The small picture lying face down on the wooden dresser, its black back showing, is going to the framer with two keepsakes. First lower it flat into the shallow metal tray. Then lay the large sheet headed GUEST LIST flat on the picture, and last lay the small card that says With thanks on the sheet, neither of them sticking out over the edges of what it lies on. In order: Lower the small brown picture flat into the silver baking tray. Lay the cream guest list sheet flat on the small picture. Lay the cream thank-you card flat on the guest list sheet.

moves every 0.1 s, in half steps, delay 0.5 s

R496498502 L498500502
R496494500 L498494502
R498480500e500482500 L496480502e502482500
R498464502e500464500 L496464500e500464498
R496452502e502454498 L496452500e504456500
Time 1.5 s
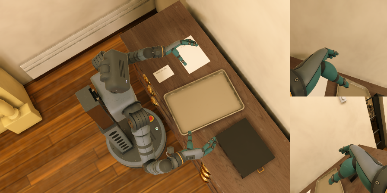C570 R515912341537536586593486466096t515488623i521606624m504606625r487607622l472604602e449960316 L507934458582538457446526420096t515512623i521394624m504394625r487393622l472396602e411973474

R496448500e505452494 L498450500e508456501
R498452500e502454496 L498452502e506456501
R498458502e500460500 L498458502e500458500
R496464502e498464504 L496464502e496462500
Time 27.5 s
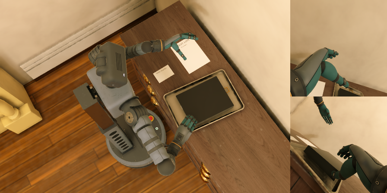C570 R499971374543560567533420551062t514509624i521585625m504586626r488586621l473587610e475901308 L507917458582538457446526420096t515512623i521394624m504394625r487393622l472396602e411955474

hold
hold
hold
hold
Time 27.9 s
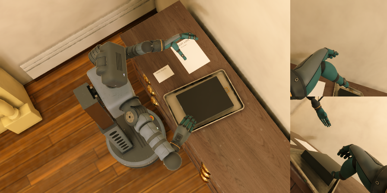C570 R499966373543561567533420551062t514509624i521585625m504586626r488586621l473587610e480895311 L507917458582538457446526420096t515512623i521394624m504394625r487393622l472396602e411955474

hold
Lt505497501i500497499m500499500
Lt534476501i501487494m500492499r500497499
Lt557446489i503478488m500478495r499488496l498496497
Lt553420469i505468477m500465486r497476488l494493495
Lt516412454i504474479m500468484r496473484l491487489
Lt485433461i503486487m501480486r497481487l490484486
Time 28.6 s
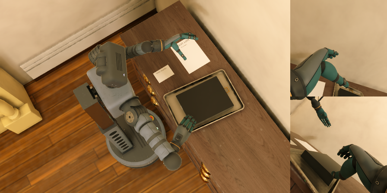C570 R499966373543560567533420551062t514509624i521585625m504586626r488586621l473587610e480895311 L507917458582538457446526420096t516511623i521394624m504394625r487393622l472396602e411955474

Lt477464479i501496495m501490491r498488490l494489489
Lt487490496i499503503m500496496
Lt496505506i493523518m499520513r500506505l499499499
Lt494520512i490556528m499569518r502545519l501520511
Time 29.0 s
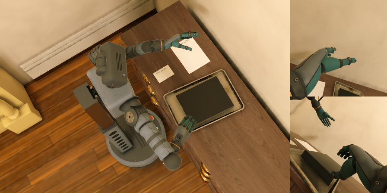C570 R499966373543560567533420551062t514509624i521585625m504586626r488586621l473587610e480895311 L507917458582538457446526420057t581433596i525362604m504359614r485370611l467391599e411955474

Lt484533511i493580521m501599485r505588501l509560509
Lt472543502i498569507m502580458r506587463l515576480
Lt472537494i501541497m502537456r505553449l513556459
Lt480525493i501515497l509520461
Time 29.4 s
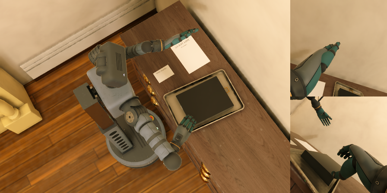C570 R499966373543560567533420551062t514509624i521585625m504586626r488586621l473587610e480895311 L507917458582538457446526420028t559399576i526361602m504350606r483359602l462382591e411955474

Lt489513496i500504499m501502493
Lt495503497i500503499m500500495r500500494l501499494
R498498498500504500500 L502508502504500500500t499501498m500500496
R503496488500510500500 L510526503512498503500t499501498
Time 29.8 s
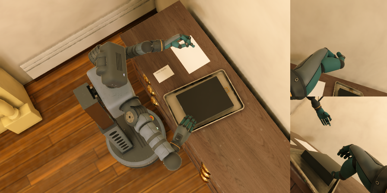C570 R499966373543560567533420551062t514509624i521585625m504586626r488586621l473587610e480895311 L507917458582538457446526420000t533443586i517447626m505455584r489458581l475460578e411955474

R508492479500518500500 L518548504519498508500t498501498
R513488471500524500500 L526564506527498510500
R517488465500528500500 L529574509531496513500t499500500
R519490464500532500500 L530580507533496513500
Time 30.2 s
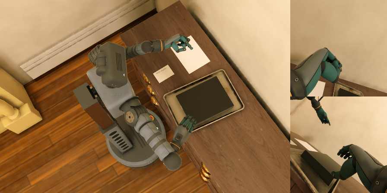C570 R499966373543560567533420551062t514509624i521585625m504586626r488586621l473587610e480895311 L508917458582538457446526420000t523455582i517451625m506456576r490460568l478461560e411955474

R520490460500534500500 L530580505533496513500e503502494
R520490458498534498500 L528580505533496513500e507502495
R520492460498534498500 L528580506533496513500
R522492460500532500500 L528580505533496513500
